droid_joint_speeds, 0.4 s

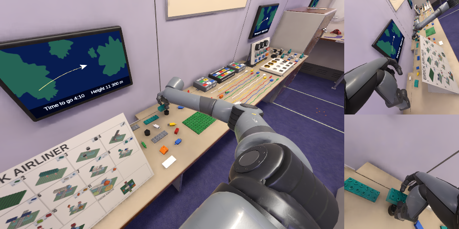R joints 32 62 -36 79 51 -50 30, 674 -453 834, 0 -1 -100, 99 -15 0, 14, tips 17 24 109, 26 66 109, 6 45 63, -14 42 56. L joints 45 86 -4 106 115 -91 -15, 509 309 1199, 0 1 -100, -58 81 0, 25, tips 18 -18 107, 27 -75 109, 6 -44 75, -13 -40 67. Torso joints 622. Base. Head -40 42. Camera 116 -53 1384, 57 -48 -67, -64 -77 0

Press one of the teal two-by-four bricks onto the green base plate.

[-0.87, 0.68, 0.44, 0.69, 0.35, 0.24, 0.00, 1.00, 0.000, 0.000, 0.000, 0.000, 0.000, 0.000, 0.000, 0.000, 0.000, 0.000, 0.000, 0.000, 0.00, -0.01, -0.01, -0.01, -0.01, 0.00, -0.01, 0.73, 0.000, 0.000, 0.000, 0.000, 0.000, 0.000, 0.000, 0.000, 0.000, 0.000, 0.000, 0.000, 0.000, 0.000, 0.000, 0.000, 0.00, 0.00]
